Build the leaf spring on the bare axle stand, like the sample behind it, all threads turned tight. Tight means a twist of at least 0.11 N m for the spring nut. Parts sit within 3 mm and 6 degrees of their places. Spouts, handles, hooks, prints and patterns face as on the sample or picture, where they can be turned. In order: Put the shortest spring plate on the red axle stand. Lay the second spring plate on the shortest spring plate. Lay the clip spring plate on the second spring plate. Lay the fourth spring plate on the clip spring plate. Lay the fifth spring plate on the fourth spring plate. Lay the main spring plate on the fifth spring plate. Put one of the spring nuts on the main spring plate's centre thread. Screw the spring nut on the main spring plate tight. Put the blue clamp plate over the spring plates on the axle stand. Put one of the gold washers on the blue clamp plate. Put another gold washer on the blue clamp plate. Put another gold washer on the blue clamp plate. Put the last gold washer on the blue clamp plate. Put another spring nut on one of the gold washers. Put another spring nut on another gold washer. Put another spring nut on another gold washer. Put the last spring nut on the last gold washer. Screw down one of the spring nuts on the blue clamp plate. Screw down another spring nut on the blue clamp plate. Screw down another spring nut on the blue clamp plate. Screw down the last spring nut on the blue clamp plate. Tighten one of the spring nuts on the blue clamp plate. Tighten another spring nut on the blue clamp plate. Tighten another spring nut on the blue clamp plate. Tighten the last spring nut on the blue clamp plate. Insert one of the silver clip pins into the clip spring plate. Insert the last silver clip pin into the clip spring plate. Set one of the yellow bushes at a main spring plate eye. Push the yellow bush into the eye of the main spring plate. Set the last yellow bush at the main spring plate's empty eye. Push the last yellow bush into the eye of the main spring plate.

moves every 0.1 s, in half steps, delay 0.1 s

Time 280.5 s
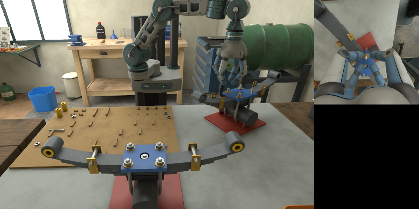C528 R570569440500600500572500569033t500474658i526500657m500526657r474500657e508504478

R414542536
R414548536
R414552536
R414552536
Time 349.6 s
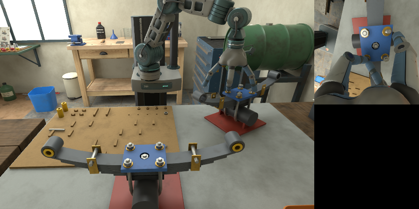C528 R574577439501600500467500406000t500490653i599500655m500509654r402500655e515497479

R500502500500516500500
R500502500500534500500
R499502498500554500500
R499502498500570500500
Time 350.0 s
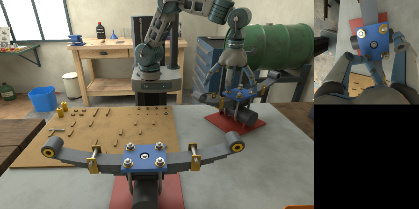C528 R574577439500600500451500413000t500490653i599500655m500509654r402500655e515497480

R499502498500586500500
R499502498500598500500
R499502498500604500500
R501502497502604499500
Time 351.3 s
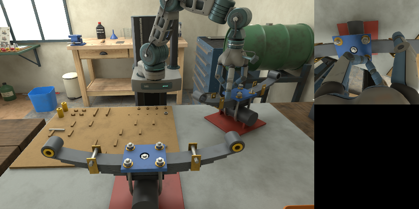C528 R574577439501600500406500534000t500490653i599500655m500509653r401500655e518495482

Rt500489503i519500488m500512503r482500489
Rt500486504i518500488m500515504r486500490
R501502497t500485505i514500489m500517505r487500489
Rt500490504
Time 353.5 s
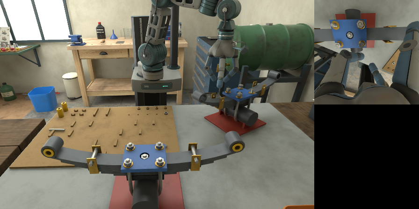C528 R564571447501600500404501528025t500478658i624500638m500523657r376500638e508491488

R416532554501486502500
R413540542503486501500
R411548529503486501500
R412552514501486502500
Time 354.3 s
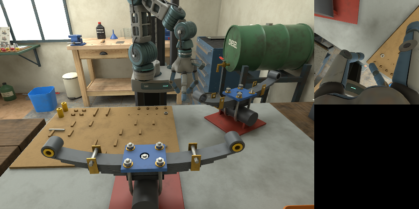C528 R527591458500600500400500509025t500478658i624500638m500523657r376500638e480489499

R424558478501488502500e479502475
R435550480500490500500e475506473
R447538484499492498500e480506480
R469524492e490504488
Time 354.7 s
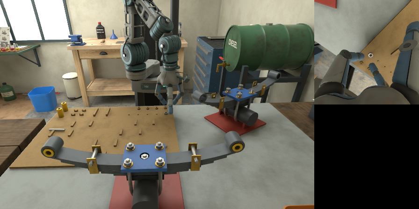C528 R511603454500600501400500500025t500478658i624500638m500523657r376500638e476489495

R485514495500498500500
hold
hold
R500498500
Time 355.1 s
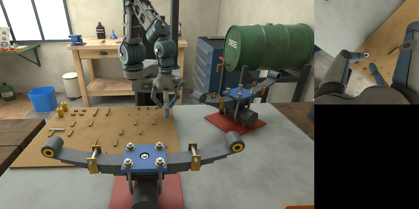C528 R508605453500600501400500499025t500478658i624500638m500523657r376500638e475490493

hold
hold
R503522501
R504544500498498501500e520512473
R503550501
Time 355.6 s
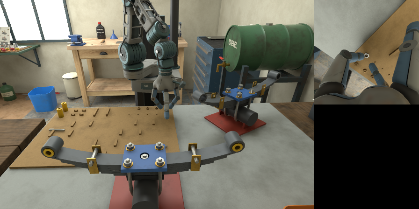C528 R508608453500600501400500498025t500478658i624500638m500523657r376500638e476490492

R500540500500500500500
R500522500
hold
hold
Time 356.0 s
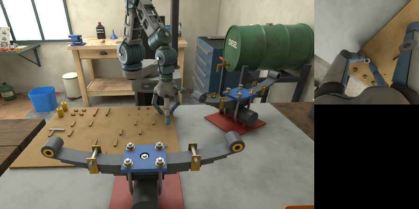C528 R509614453500600500400500498024t500479657i624500638m500523657r376500638e479492487

Rt500504501m500496501
Rt500504500
Rt500505500
Rt500505500m500495500
Rt500505500m500495500
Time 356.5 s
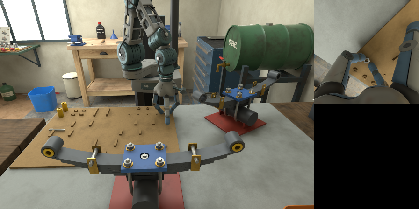C528 R508614453500600500400500498018t500482657i624500638m500520657r376500638e479492487

Rt500505500
Rt500501500m500499500
Rt500512493i497500502m500481489r502500502
Rt500524484i494500505m500464474r505500504
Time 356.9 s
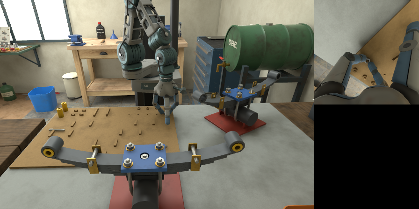C528 R509614453500600500400500498013t500486658i624500638m500518658r376500638e479492487

Rt500529479i493500506m500457465r507500506
Rt500524483i493500505m500463472r507500506
Rt500517488i493500505m500471479r507500505
Ri493500505m500470478r507500505
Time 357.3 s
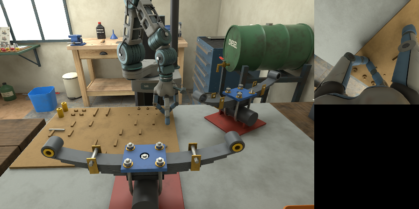C528 R509614453500600500400500498000t500492653i616500645m500511653r383500644e479492487

Rt500518487i493500505m500470477r506500504
Rt500519487i493500504m500469476r507500505
Rt500519486i493500504m500468475r507500505
R498504501t500520486i493500504r507500504
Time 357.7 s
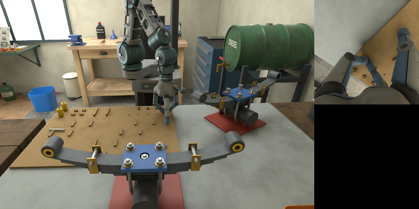C528 R509614453500600500400500498000t500492653i608500650m500511653r390500649e479492487

R498496501t500521485m500467473r503500502
R498488501i496500503m500466472r502500501
R498482501t500522484i496500502m500465471r503500501
R500478500t500522483m500464470r502500501
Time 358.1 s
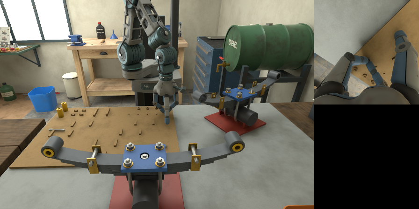C528 R508612453500600500400500498000t500492653i602500653m500511654r395500652e478492488

R500478500t500523483i497500501m500463469r503500501
R500484500t500523482i498500501m500463467r504500502
hold
hold
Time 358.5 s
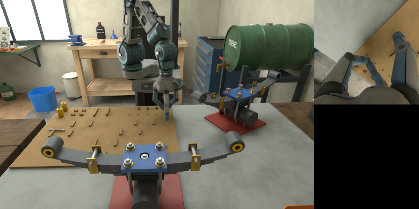C528 R508609453500600500400500498000t500492653i599500655m500511654r399500654e476491491

Rt500524482i499500501m500462466r503500501
hold
R500492500
R502480499
R500456500
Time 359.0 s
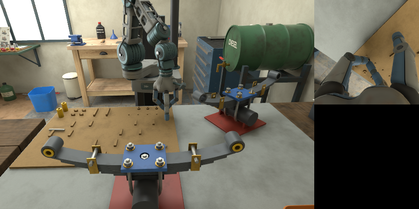C528 R508608453500600500400500498000t500492653i598500656m500511654r403500656e476491491

R500432500
R500410500
R503398501
R513392499500494500500
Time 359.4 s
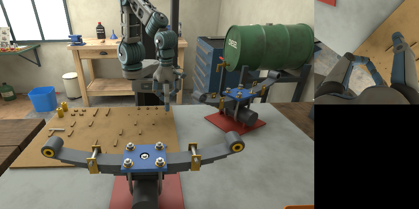C528 R508594453500600500400500498000t500492653i598500656m500511654r403500656e469489499

R529398493501488502500
R559420488501478502500
R587446484501468502500
R604470481501462502500
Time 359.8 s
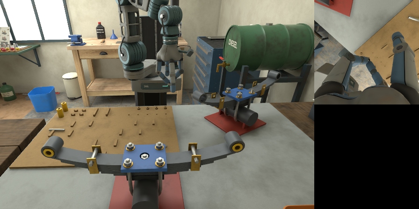C528 R515573452500600500401500489000t500492653i598500656m500511654r403500656e467489503

R610486479500460500500
R613492480500460500500
R613492480500460500500
R611492481500458500500
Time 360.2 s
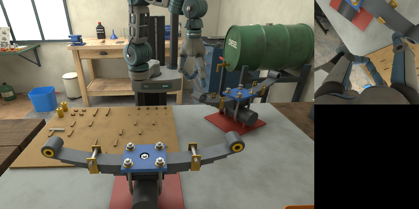C528 R538569447500600500408500461000t500492653i598500656m500511654r403500656e484490492

R608492480499458498500
R610490479499460498500e586526464
R611490481499460498500e590532463
R611492481499458498500
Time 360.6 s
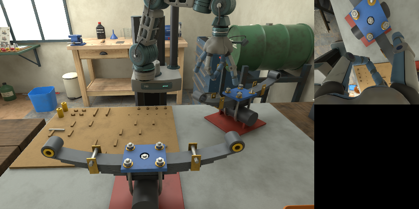C528 R562566443499600501424500435000t500492653i598500656m500511654r403500656e503494484

R608494480499460498500
R608498480499460498500
R602508482499462498500
R580528487499472498500
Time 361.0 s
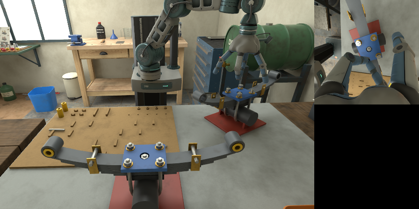C528 R585565438500600501447500415000t500492653i598500656m500511654r403500656e525502477

R551544491499482498500
R522536493499492498500
R506522498
hold
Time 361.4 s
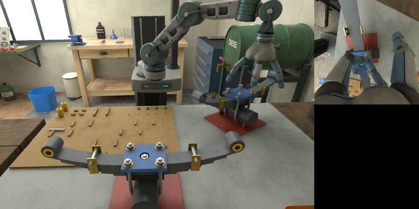C528 R598572436500600501461500408000t500492653i598500656m500511654r403500656e536509474

R498502501
hold
hold
hold
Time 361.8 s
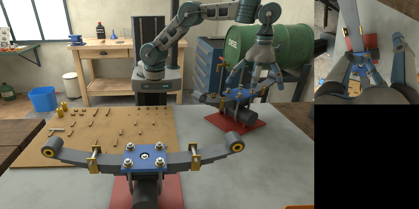C528 R598574436500600500461500408000t500492653i598500656m500511654r403500656e536509474

R499508498
R499516498
R500518500
R498516501
R498510501
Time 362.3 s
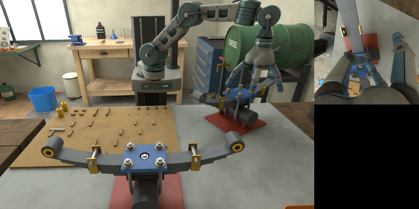C528 R598576436500600500461500408000t500492653i598500656m500511654r403500656e536510474

hold
hold
R500504500500514500500
R500504500500530500500
